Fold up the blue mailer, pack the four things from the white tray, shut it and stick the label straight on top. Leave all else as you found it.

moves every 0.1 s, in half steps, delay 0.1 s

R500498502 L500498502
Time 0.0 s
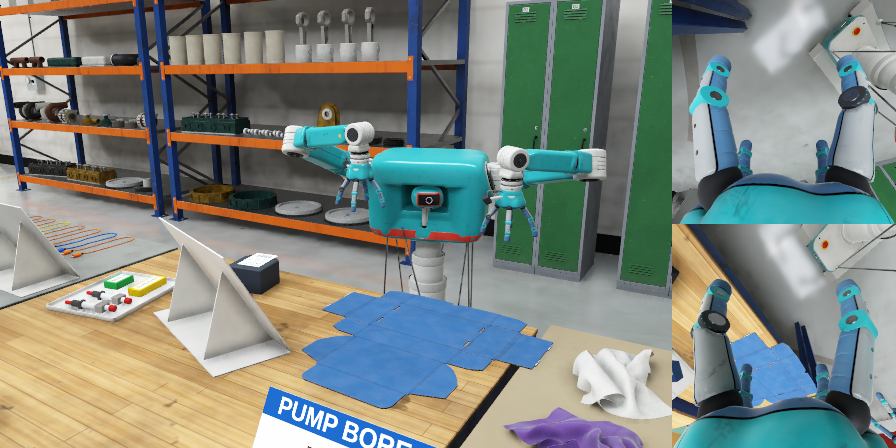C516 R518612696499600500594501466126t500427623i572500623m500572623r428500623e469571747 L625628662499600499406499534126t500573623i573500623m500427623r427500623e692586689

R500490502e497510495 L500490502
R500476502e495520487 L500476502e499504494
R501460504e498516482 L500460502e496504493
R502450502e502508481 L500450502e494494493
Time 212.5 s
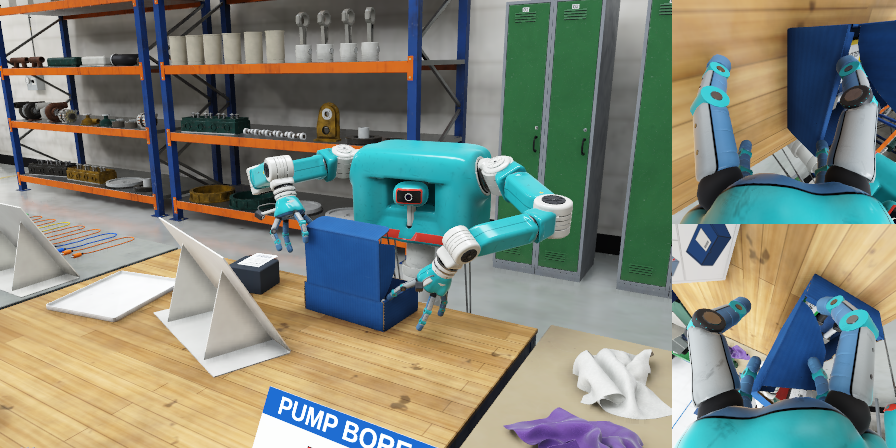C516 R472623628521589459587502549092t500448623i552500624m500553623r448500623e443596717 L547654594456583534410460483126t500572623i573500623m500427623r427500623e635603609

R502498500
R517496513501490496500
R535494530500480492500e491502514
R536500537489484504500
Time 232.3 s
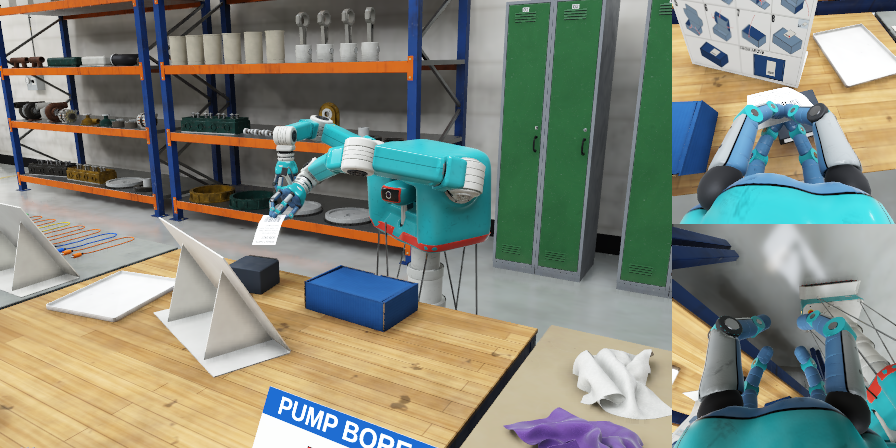C516 R456622776500600500589500455043t500472623i528500623m500528623r472500623e487571843 L455617677444550434423438518001t500507622i506500621m500492622r494500622e516570652

L502498500i486501491r512502493 B495505567
R500498500 Li486501491r511502493 B495507573
R500498498 L502498498t500493496i486501491m500509495r511502494 B494509578
Lt500494496i487501491m501508495r510502494 B494511583
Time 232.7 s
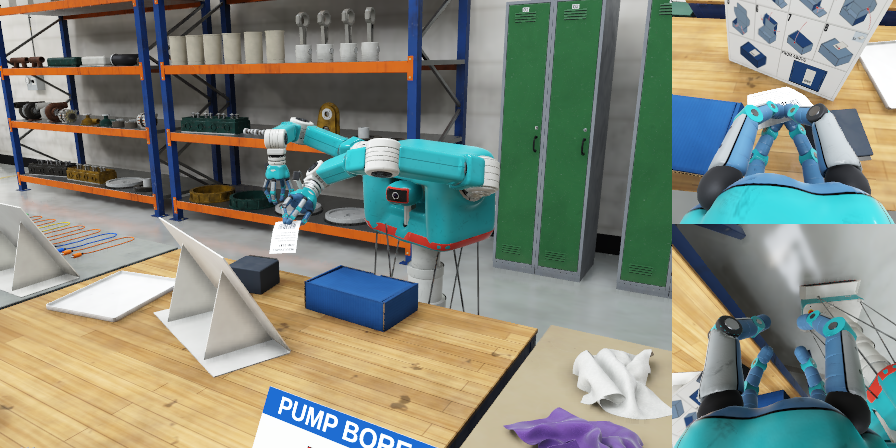C516 R449622755500600500596500473043t500472623i528500623m500528623r472500623e468571828 L467617658458550424421438504001t500507622i506500621m500492622r494500622e532570645

Li488501492m500507496r509502495 B493513585
R500498498 Lt500495497i488501493r508502495 B492516582
Lt500493496i487501492m500508496r510502494 B492519581
Lt500492495i486501490m500510494r511502493 B491522576
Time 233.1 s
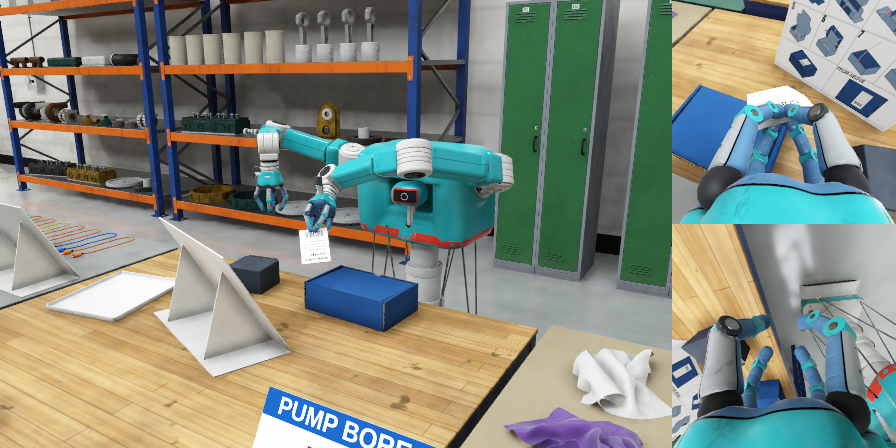C516 R446622727500600500600500496043t500472623i528500623m500528623r472500623e447571802 L486617637476550416423438485002t500507622i506500621m500492622r493500622e552570639

Li485501490r512502493 B491524570
Li485501490r512502493 B491526569
R502498500 Lt500491495i484501489m500511494r513502492 B492529559
Li483501489r514502492 B494530555
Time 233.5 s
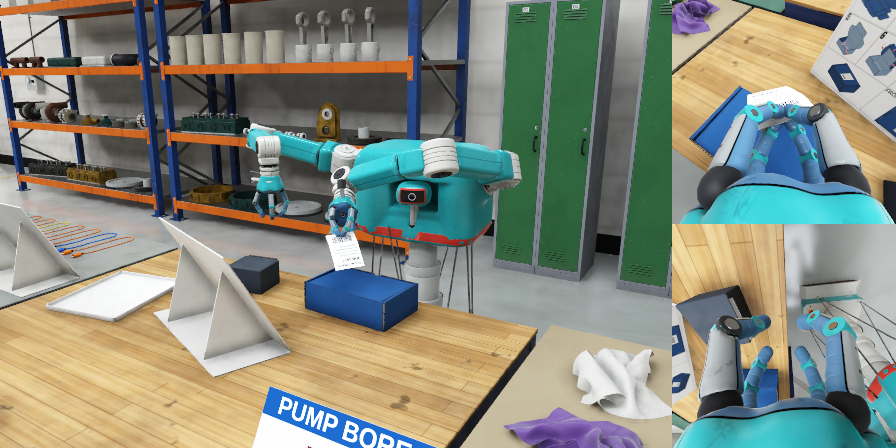C516 R449622707500600500599500513043t500472623i528500623m500528623r472500623e436571780 L503617625491550414426438472001t500507622i506500621m500492622r494500622e569570639

Lt500490494i483501488r514502491 B496532546
Li483501488r513502492 B498534531
L499496504i484501488r513502492 B499535521
R501496506 Li484501488r513502492
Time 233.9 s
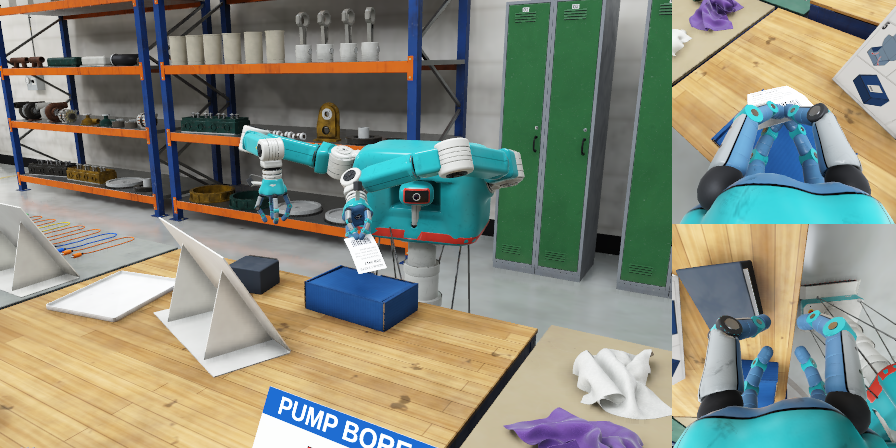C516 R452623696500600500597500523043t500472623i528500623m500528623r472500623e431571766 L514617620499550413429438465001t500507622i506500621m500492622r494500622e579570640

L501496504i484501489r513502493
Li484501488r513502492
R500498502 Li483501488r513502492
Li483501488r513502492
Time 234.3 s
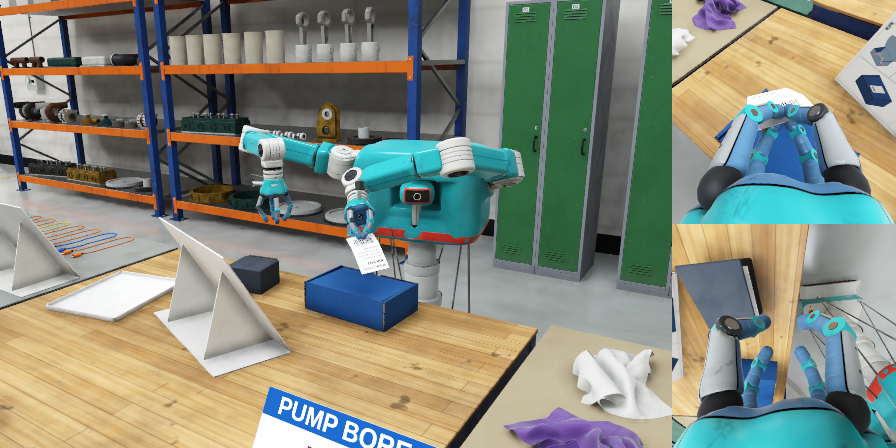C516 R452622696500600500597500524043t500472623i528500623m500528623r472500623e431571765 L515617620500550413430438464001t500507622i506500621m500492622r494500622e580570642

Li483501488r513502492
Li483501488r513502492
L500498502i483501489m500510495r513502493
Li483501489r512502493
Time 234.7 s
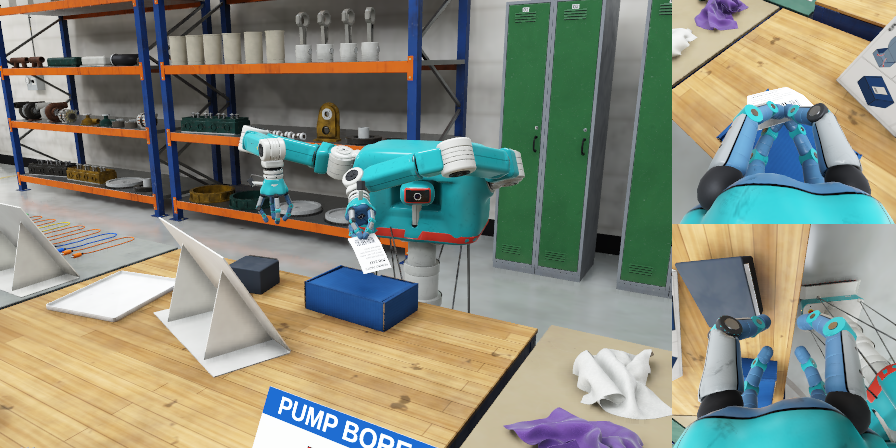C516 R452622695500600500597500525043t500472623i528500623m500528623r472500623e431571764 L516617620501550413430438464001t500507622i506500621m500492622r494500622e581570642

Li483501488r512502493 B500500500
R507500486500522498500 L502498502508510500500t500491495i483501488r512502493
R524502469499550496500 L507498505518524500500t500492495i484501488m500509495r512502493
R523508461501570496500 L495504505522538500500i484501488r511502493
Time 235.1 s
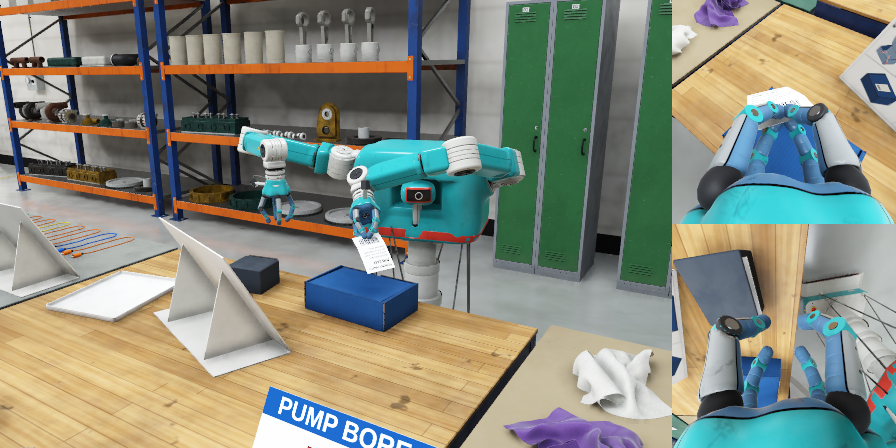C516 R455622692501600500599499515043t500472623i528500623m500528623r472500623e430572761 L518617621497553415429440464001t500507622i506500621m500492622r494500622e584570642

R521510463501574494500 L491506506522540500500i484501489m500508496r511502494
R527504462499572494500 L500500510519540502500i484501489r511502494
R529504453501570496500 L509500504517540505500i484501488m500509495r512502493
R528506445503570495500 L510506498515538505500i484501488r512502493
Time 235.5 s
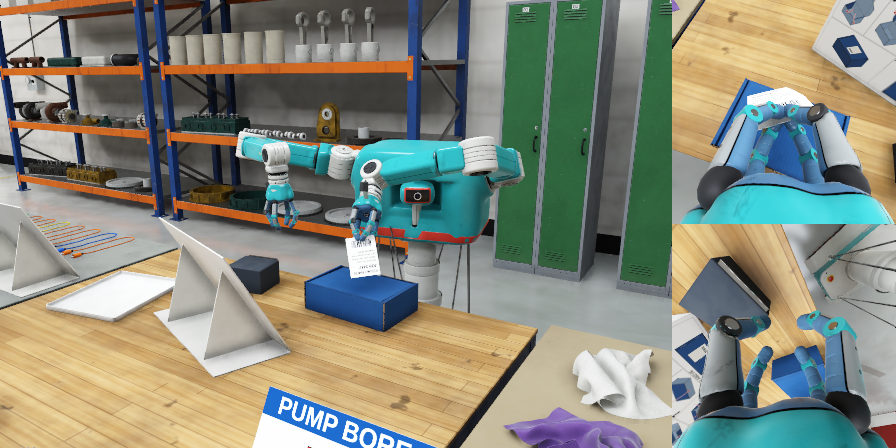C516 R459625684504600499591495460043t500472623i528500623m500528623r472500623e430574753 L515618622472565430420444480001t500507622i506500621m500492622r494500622e593568633

R526508448503572493500e507504443 L506506499512540508500i483501488r512502493
R527506454503572493500 L505504505508540511500i483501488r512502493
R528504456503572493500 L505502505506540511500t500491495i483501488r512502493
R527506454505570493500 L502504502505542513500i483501488r512502493
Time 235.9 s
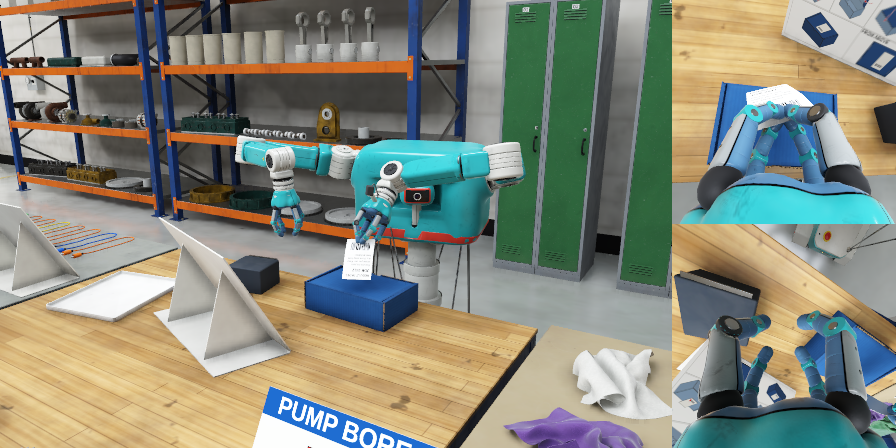C516 R465627672508600498557494418043t500472623i528500623m500528623r472500623e431576741 L515620623449568447420440499001t500507622i506500621m500492622r494500622e607571626

R525508454507570493500 L502506502503540516500i483501488r512502493
R527508454507572493500 L503504504502528512500i483501488r512502493
R528506456507572493500 Lt500492495i484501488r512502493
R524506456507570493500e516502458 Li484501489m500508496r511502493
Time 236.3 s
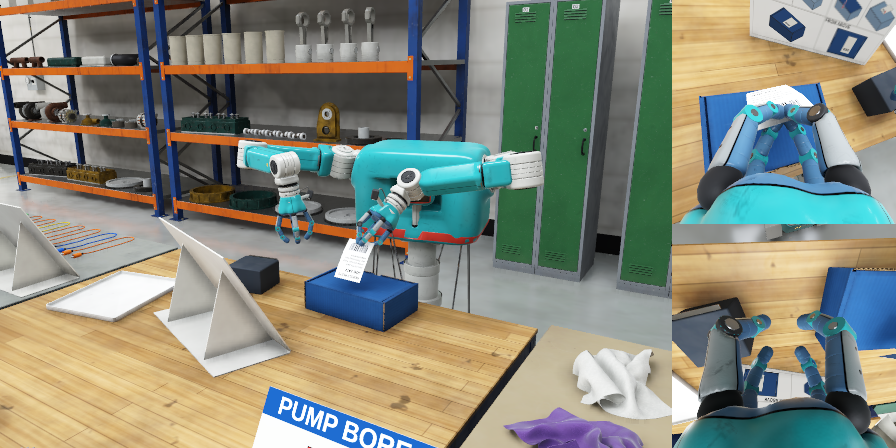C516 R471629662512599497506497400043t500472623i528500623m500528623r472500623e433578730 L515621623432564463428433517001t500507622i506500621m500492622r494500622e619576622

R524506456507570493500e518500458 Li484501489r511502493
R528506456509572492500e520500457 Li484501489r511502493
R528506456509572492500 Li483501488r512502493
R525508454511570492500 Lt500491495i483501488m500509495r512502493
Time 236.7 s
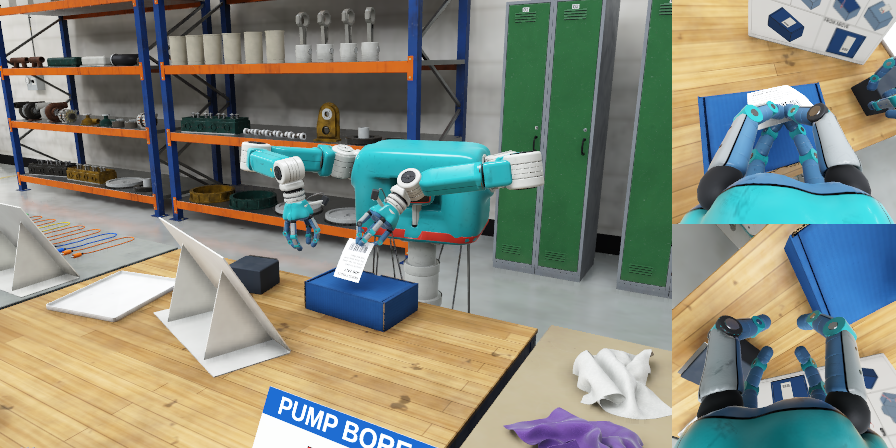C516 R476631651516599496454504411043t500472623i528500623m500528623r472500623e437579720 L515622623432564463428433517001t500507622i506500621m500492622r494500622e620576622

R525506454511570492500 Li483501488r512502493
R526506456511570494500 L502496502i483501488r512502493
R526506456511570494500 Li483501488r512502493
R526506456513570491500 Li483501488r512502493
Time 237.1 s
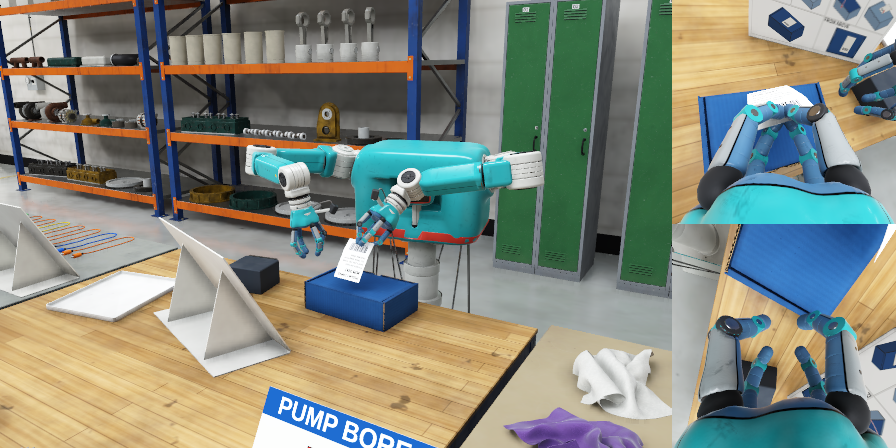C516 R482633641519598495416513448043t500472623i528500623m500528623r472500623e442580711 L515621623433564463428433517001t500507622i506500621m500492622r494500622e620576622

R526506456513570491500 Li483501488m500508496r511502493
R518504470509548494500e521500475 Lt500492495i484501489r511502494
R508500488504520497500e509494492 Li484501489r511502494
Li484501489r511502494
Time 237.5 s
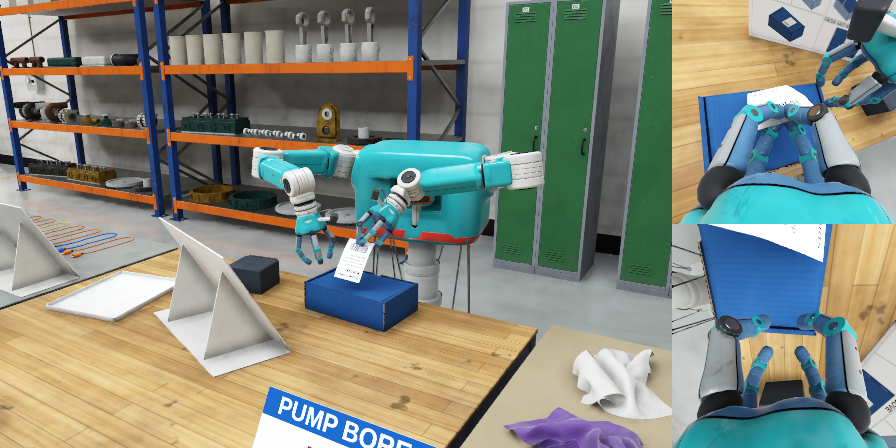C516 R486635633522597494403521488043t500472623i528500623m500528623r472500623e448581703 L515621623433564463428433517001t500507622i506500621m500492622r493500622e620576622

Li484501489r511502494
Li484501489m499508496r511502494
Lr511502493
Lr511502493
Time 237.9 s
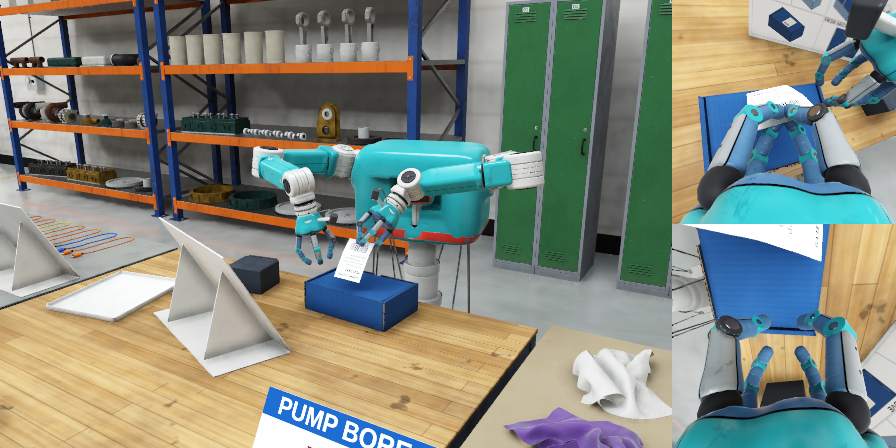C516 R486635633522597494403521488043t500472623i528500623m500528623r472500623e448581703 L515621623433564463428433516001t500507622i506500621m500492622r493500622e620576622

R499496504 Lr511502493
L498498502i483501488r511502493
L498498502t500491495i483501488m499509495r512502493
Li483501488m499509495r512502493
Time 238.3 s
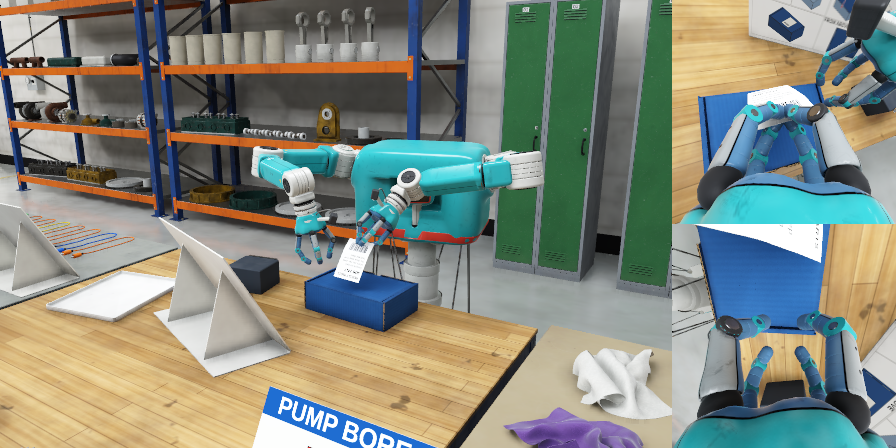C516 R486634633522597494403521488043t500472623i528500623m500528623r472500623e448580704 L515621623433564463428433517001t500507622i506500621m500492622r493500622e620576622

Li483501488r512502494
L503502504498504498500i483501488m499509496r512502494
L508522511494516491500m499509496r512502493
L511538514491522487500t500492495i484501489m499508496r511502494
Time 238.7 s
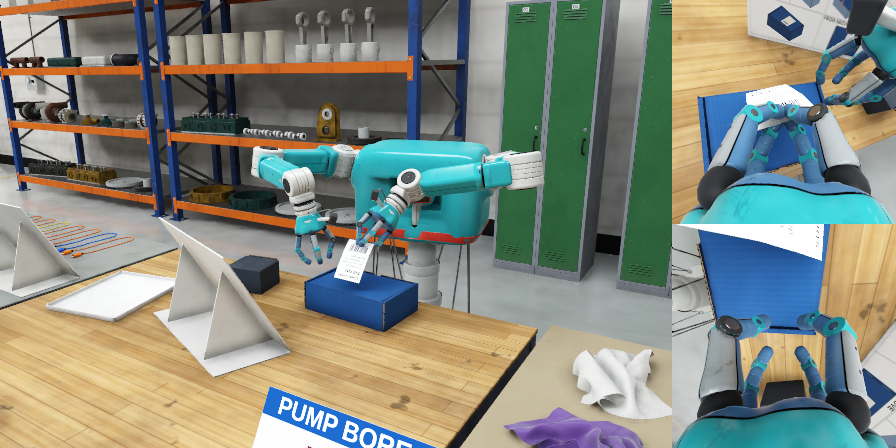C516 R486634633522597494403521487043t500472623i528500623m500528623r472500623e448580704 L515623623432564464427434519001t500507622i506500621m500492622r494500622e620576622

L508534511494514493500i485500489m499508495r510502494e504510497
R509498494500500502500 L506528509t500493496i486500491m499508496r509502495e500514498
R539500472503500505500 L512526518m499507496r509502495e502516498
R568504451506500509500 L519532523i486500490m499507496r510502494
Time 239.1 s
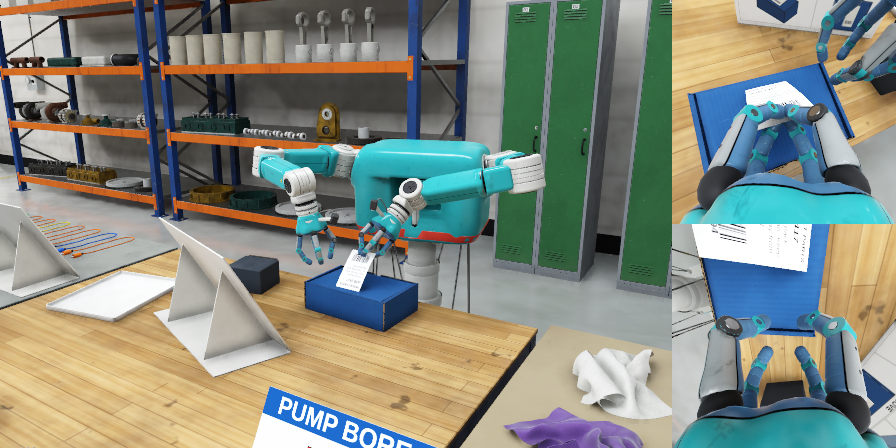C516 R489635630520598496403519488043t500472623i528500623m500528623r472500623e452581700 L518632627433567468426439528002t500507622i506500621m500492622r494500622e620579621

R578502443506500511500 L519534521m499507496r509502494
R575510450506500511500 L517540521r509502495
R568524462504500511500 L509540516i485500490m499508496r510502494
R556536476504500511500 L509534513t500492495i484500489m499509495r511502494
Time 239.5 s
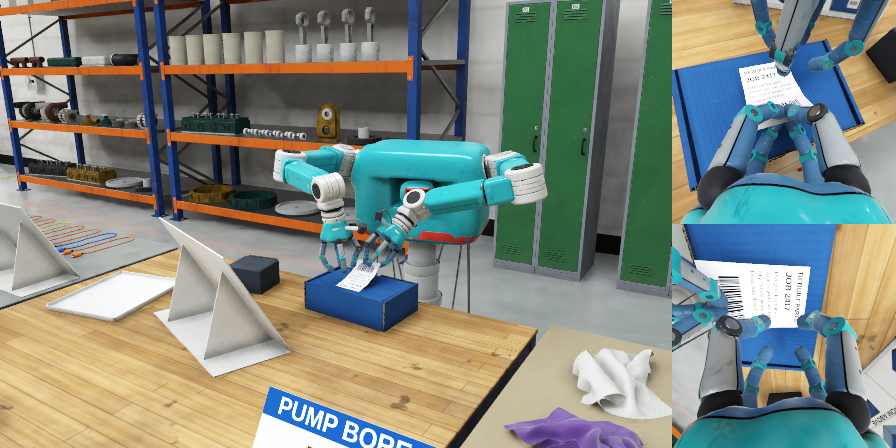C516 R503637620513599500402513488043t500472623i528500623m500528623r472500623e466581688 L521639630433567468426439528002t500507622i506500621m500492622r493500622e621584620

R533538491502500510500 L506518507m499509495r511502494
R513536502500500510500 Lm499509496r511502494
R506534507498500511500 Li488500493m499511494r514501491
R506528507500500510500 Lm499511494r514501491
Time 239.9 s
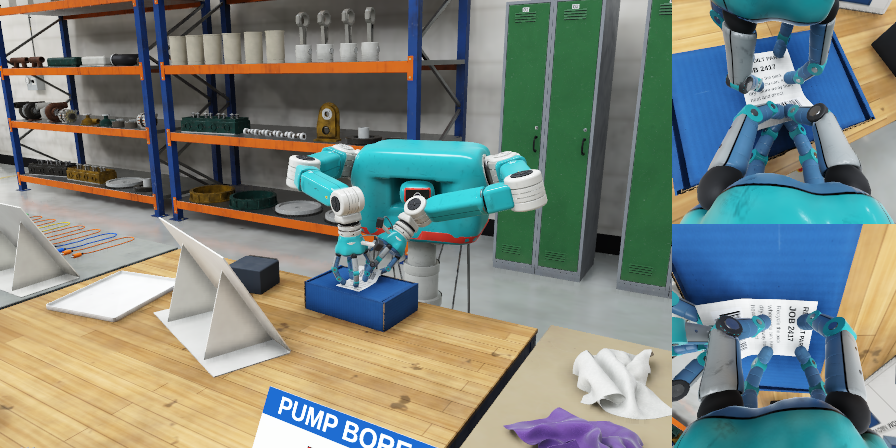C516 R509646618505600502401505489042t500472623i528500623m500527623r472500623e476585683 L521643631433566467426439528001t500507622i506500621m500492622r493500622e621589620

R503524505501500506500 Lm499511494r514501491
R503522505 Lt500491494i487500492m499509495r512502493
Rm500501501 Lm499509495r511502493
Lm499509495r511502494
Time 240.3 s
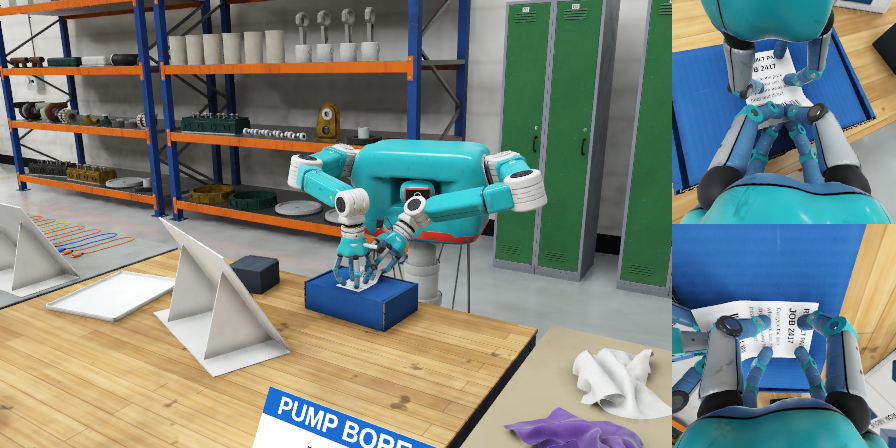C516 R509646618501600500401501489042t500472623i528500622m500527622r472500623e478585682 L521644631433567467426439527002t500507622i506500621m500492622r494500622e621589620

Lt500490494m499510495r511502493
Rm500502502 Li486500491m499510494r512502493
Lt500489493i487500492m499511494r513502492
Lm499510494r512502492
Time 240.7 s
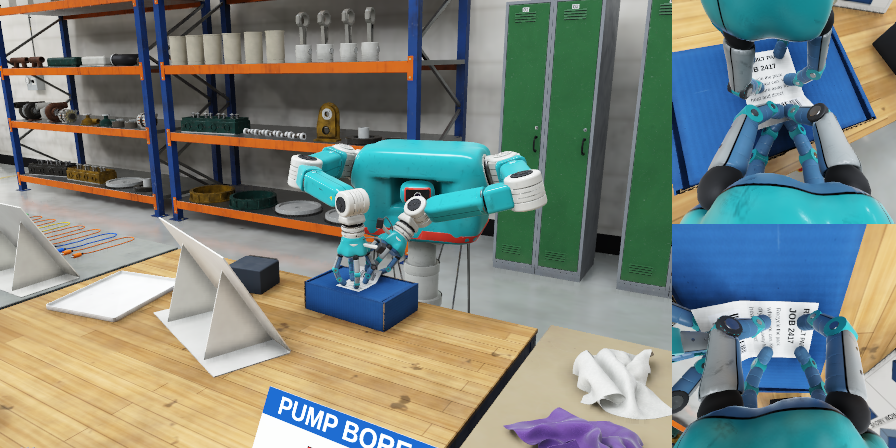C516 R509646618501600500401501489042t500472623i528500623m500527622r472500623e478585682 L521644631433567467426439527001t500507622i506500621m500492622r494500622e621589620

Ri501500501r500500501 Lt500493496i492500495m499507496r508501495
Lt500498499i498500499m500502499r502500499
Lt500501500i501500500m500499500r499500500
Ri501500502m500503502 Lt500502500i502500500m500498500r497500500
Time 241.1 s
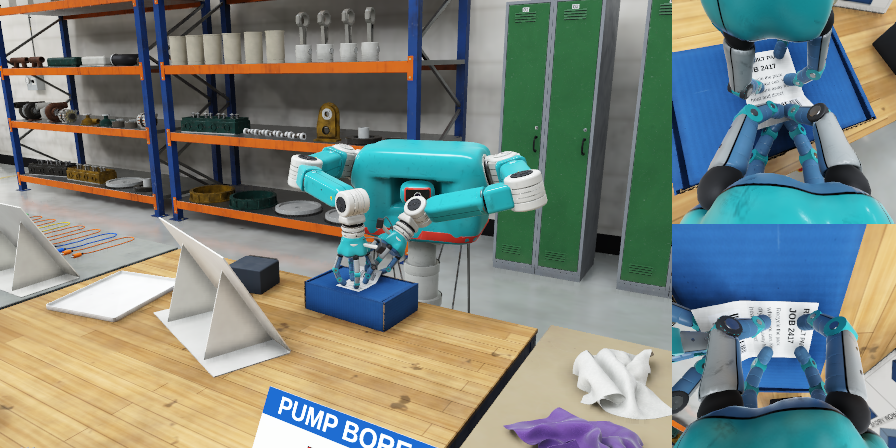C516 R509646618500600500401500489042t500472623i528500623m500527622r472500623e478585682 L521644631433567467426439527003t500508622i507500622m500491623r493500622e621589620

Lt500503500i503500500m500497500r496500500
Rm500503503 Lt500505500i505500500m500494500r492500500
Lt500508500i509500501m500491500r488500500
Lt500507501m500490500r487500501
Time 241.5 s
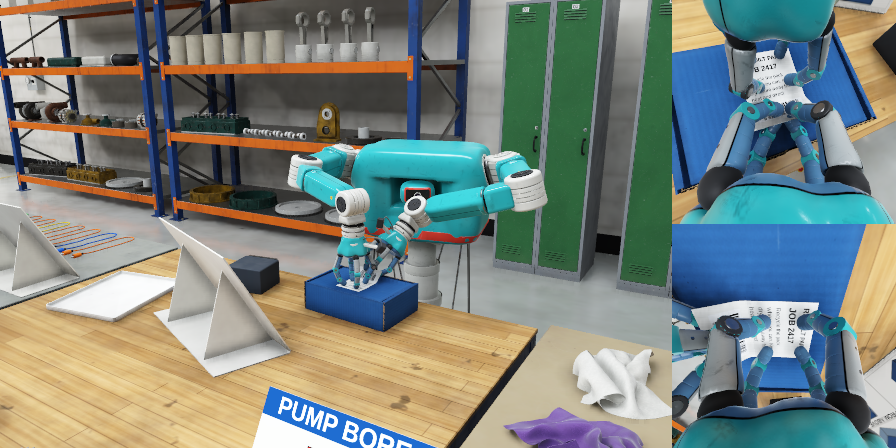C516 R509646618500600500401500489042t500472623i527500623m500527623r472500623e478585682 L522643631433567467426439527012t500512622i511500622m500487623r490500622e621589620

Rm500504502 Lt500505501i506500501m500495500r487500501
Li504500501r488500502
L500494510r488500502
Ri502500501 L506494517
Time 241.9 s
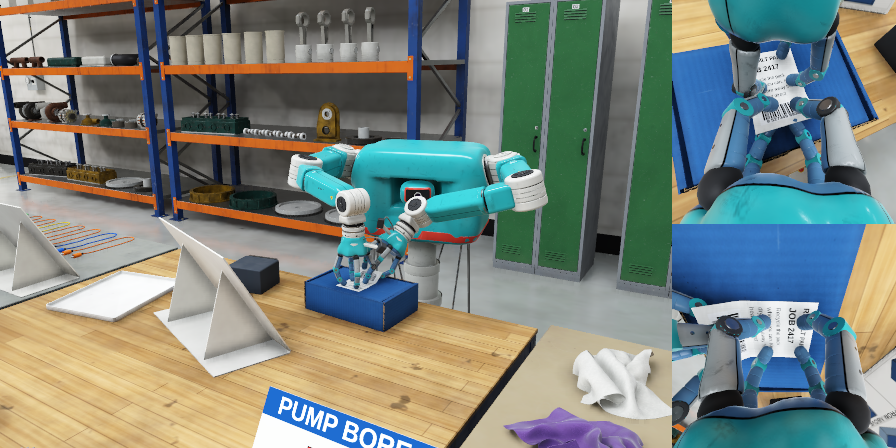C516 R509646618500600500401500489042t500472623i527500623m500527623r472500623e478585682 L522643630433567467426439527024t500518623i518500623m500480623r483500622e622589620

Rm500505502 L509494525r490500502
L515492532e504494499
L519490535502502500500
Ri505500502m500507503 L525480542507502494500r497500500
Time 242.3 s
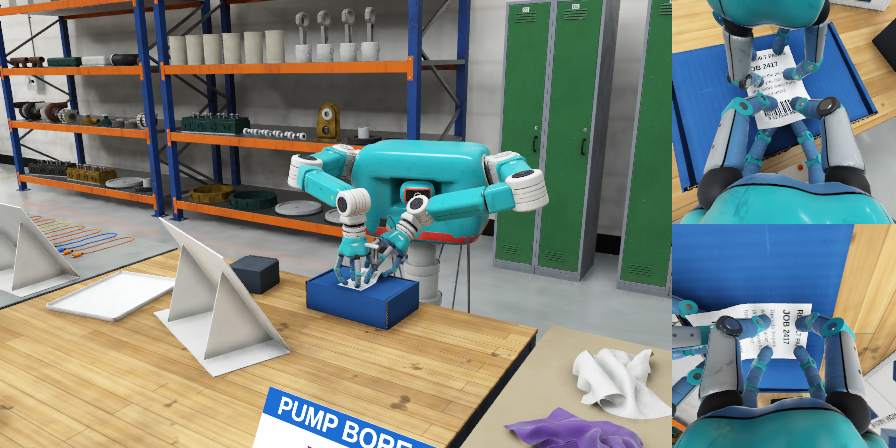C516 R510646618500600500401500489040t500472623i525500622m500526622r472500623e478585682 L524643634433566467426439528025t500518623i519500623m500480623r476500624e622589620

L527476531510500490500r505500500
Ri506500502m500508503 L516486517r507500499
Rr501500501
Ri507500503m500509504
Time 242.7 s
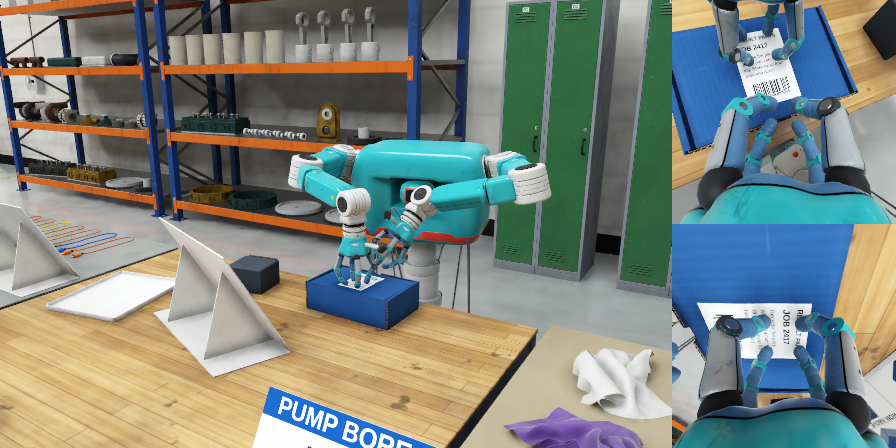C516 R510646618500600500401500489040t500472623i525500622m500526622r472500623e478585682 L529640640436571470423441525025t500519623i519500623m500480623r479500623e624585620

hold
Ri508500503m500510504 Lr501500500
hold
Ri509500502m500511503 L497500496
Ri510500502r501500500 L495500495
Rm500512503 L497500496
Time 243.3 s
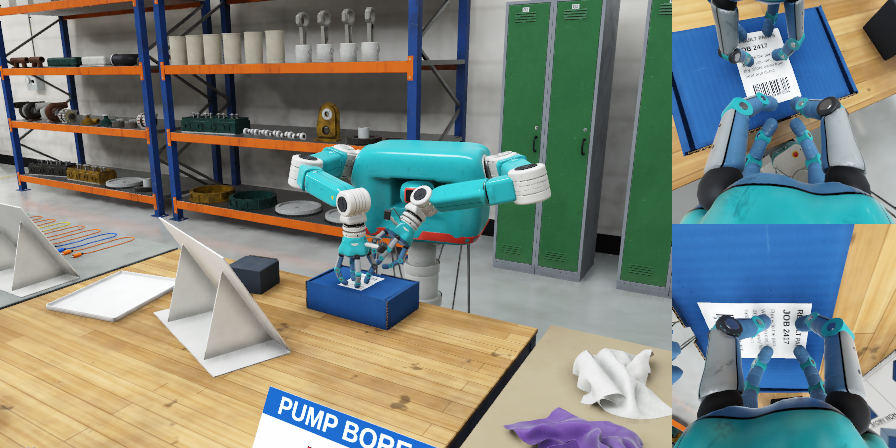C516 R510646618500600500401500489040t500472623i525500623m500526623r472500624e478585682 L528640640436571470423441525025t500519623i519500623m500480623r481500623e623585620

Ri510500502
Rm500513503
Ri510500503
R499504504502498500500i510500503e498492502 L516480491507498494500
R502476510500494500500m500514504r500500499e491474506 L543452479514498487500
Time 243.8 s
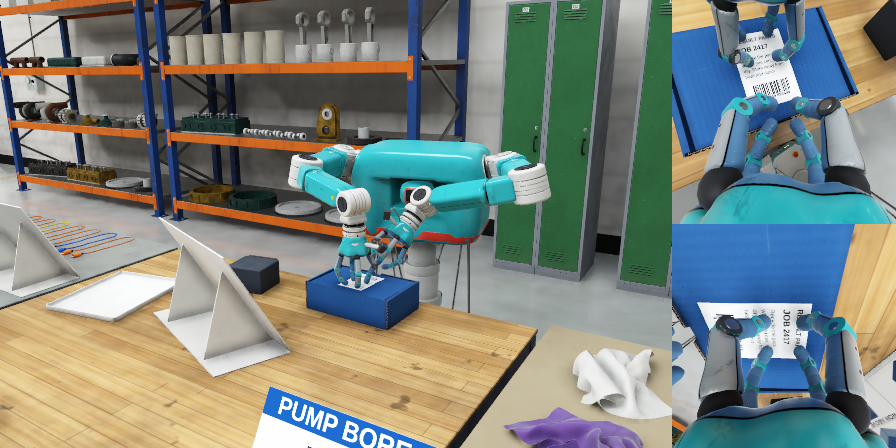C516 R510646619500600501401500489041t500472623i527500623m500526623r472500624e478585682 L529640640436572471423441525025t500519623i519500623m500480623r481500623e623585620

R513466524i509500502m500512503e480474510 L564434464517498482500
R526476539i498500499m500498499r499500500 L575436450517498482500
R534492548i493500498m500491497 L567448449513500485500
R536498548m500490497 L553468461510500488500e554466515
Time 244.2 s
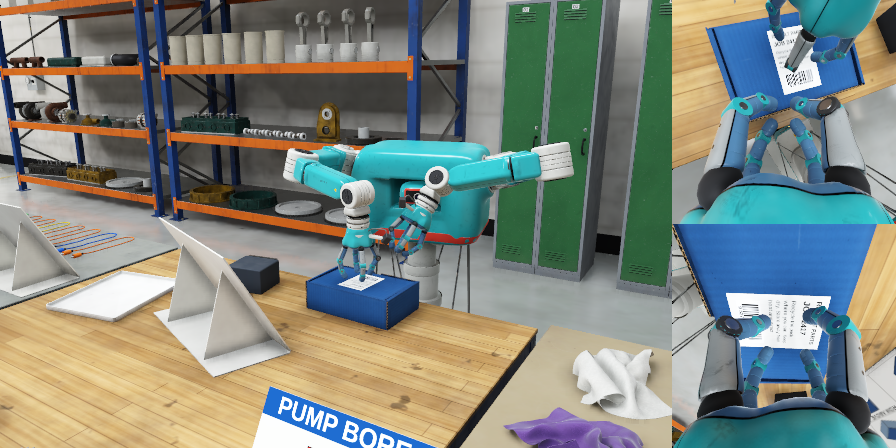C516 R514642625500600500401500486051t500472623i534500625m500536625r472500623e475581684 L543627631446581479416448517025t500519623i519500623m500480623r481500623e638571622

R526506536i495500499 L541480469506500489500
R510514518500500500500 L539482472504500489500
R503522505 L539484472504500489500
R502524502 L539484472502500491500t500501500i501500500r499500500
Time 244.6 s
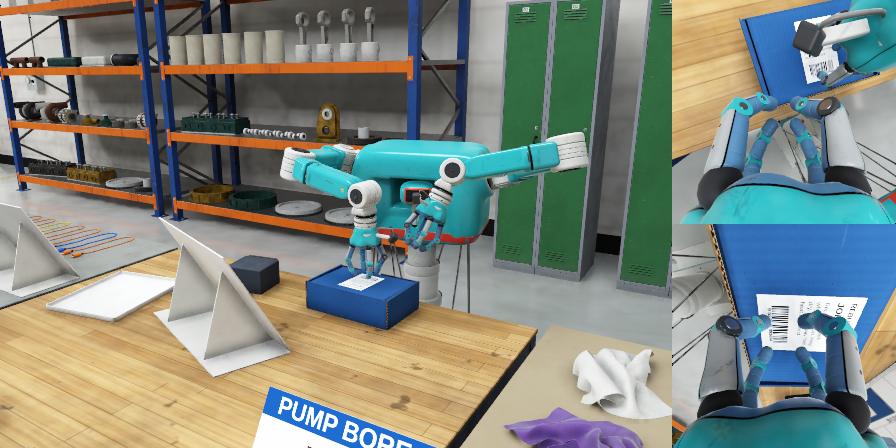C516 R518645630500600500401500486043t500472623i528500624m500529623r472500623e472580685 L552623624453587483412455515025t500519623i519500623m500480623r481500623e648565625

R500516502 L536484474504500489500t500510500i510500500m500491500r491500500
R500508502 L530484479505500487500t500518500i518500500m500483500r482500500
L520488486504500489500t500524500i525500500m500476500r476500500
L509496494t500526500i528500500m500473500r472500500
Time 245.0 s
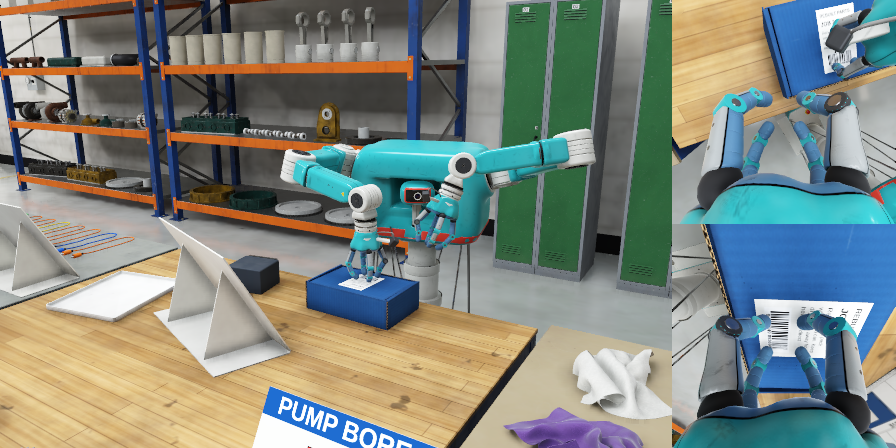C516 R518647630500600500401500486043t500472623i527500623m500528623r472500623e473582685 L560620618461591486408463514055t500535624i533500623m500467623r467500623e653564627

Rm500500501 Lt500527500i529500500m500471500r471500500
Lt500527500i529500500m500471500r471500500
Lt500519499i522500499m500477499r477500499
Lt500511499
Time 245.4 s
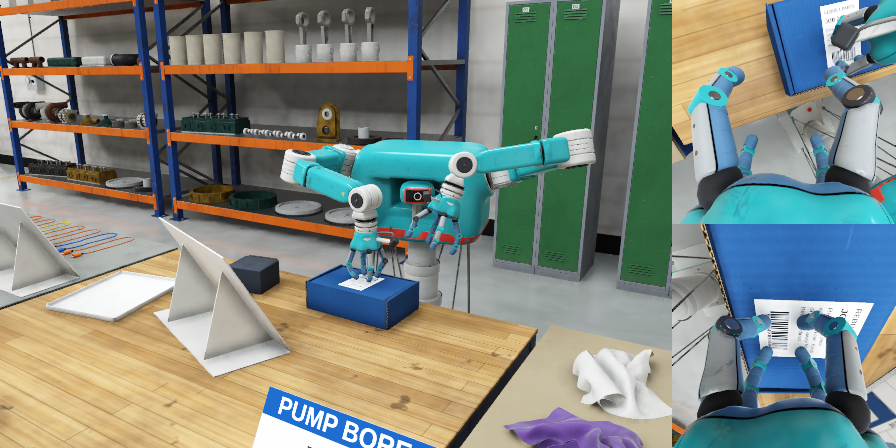C516 R518647630500600499401500486043t500472623i527500623m500528623r472500623e473582685 L560620618461591486408463513115t500565624i564500624m500436624r436500624e653564627

Lt500505499
L500498502m500498500r499500500
Ri501500501
Rm500500502
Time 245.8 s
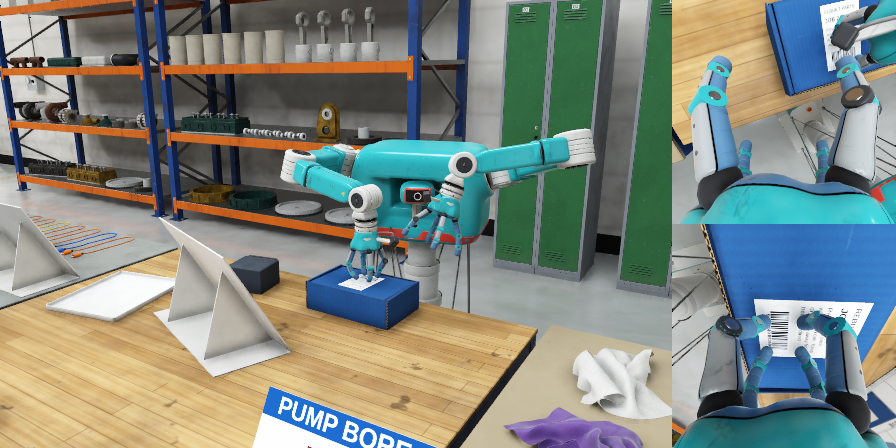C516 R518647630500600499401500486043t500472623i527500623m500528623r472500623e473582685 L560620618461591486408463514126t500573623i572500623m500427623r427500623e653564627

hold
hold
R500484502 L513492491503500493500
R499456504t500496500i506500500m500505501r496500500 L522488485504500489500
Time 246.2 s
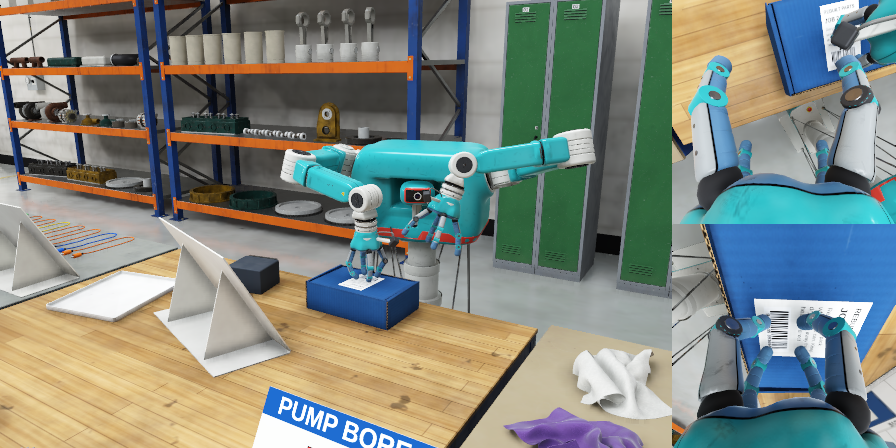C516 R518646630499600500401499486042t500472623i528500623m500527624r472500623e473582685 L561620618462591486408464513126t500573623i572500623m500427623r427500623e653564627

R495426507t500488500i513500500m500513500r488500500 L516490491502500491500
R491416518t500480500i520500500m500520499r480500500 L506494499
R477426539t500475500i525500500m500525499r475500500
R463444561t500473500i527500500m500528499r472500500e446458544
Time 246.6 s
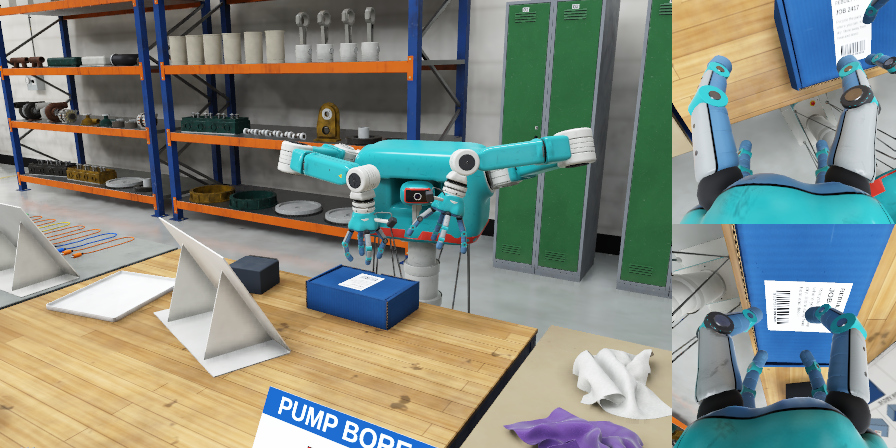C516 R517632633500600500401500486071t500457624i542500624m500541624r459500624e471575687 L564619616467594488406468513126t500573623i572500623m500427623r427500623e654563627

R456458572500500500500t500476500i527500499m500527499r473500499
R457466578m500519499
R455468579
R455468579t500497499
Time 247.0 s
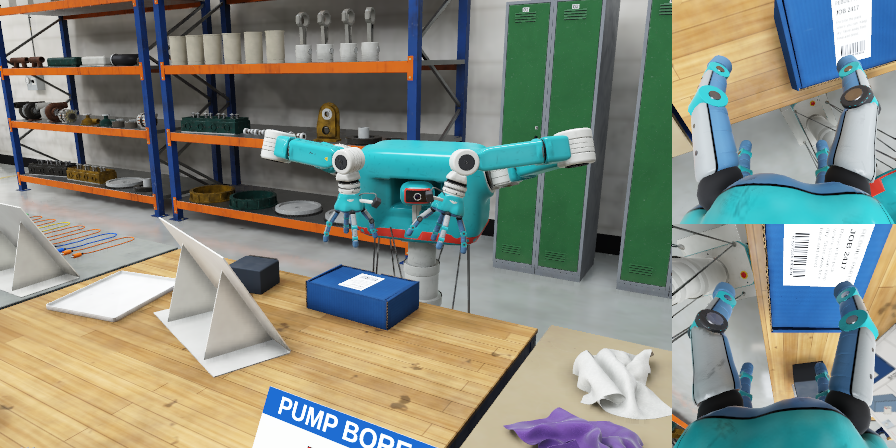C516 R507623649500600500401500486126t500430624i572500623m500571623r429500623e457567698 L563619616467594488406468513126t500573623i572500623m500427623r427500623e653563627

R455468579
R458472572
R475482546t500499500
hold
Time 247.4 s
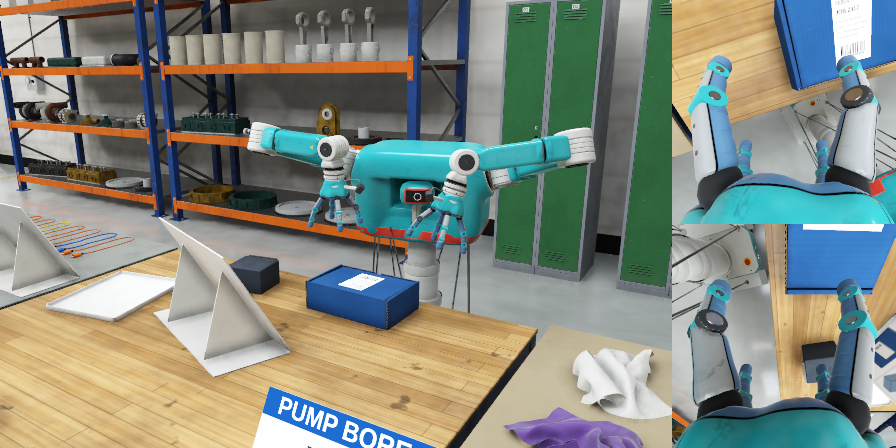C516 R498617665500600500401500486126t500428623i573500623m500573623r427500623e446564713 L563619616467594488406468513126t500573623i572500623m500427623r427500623e653563627

hold
R500498500
hold
hold
